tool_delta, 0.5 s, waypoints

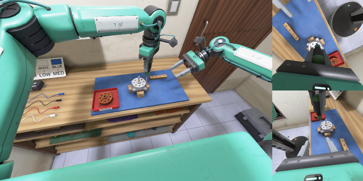R 209 348 420, -80 58 -15, -18 0 98, 58. L 59 318 420, 0 100 0, -54 0 -84, 29. Base. Head -10 50. Camera 549, 0 77 64, 100 0 0

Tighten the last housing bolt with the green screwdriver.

R500500500500501500500 L500500499501500360471 B500500500
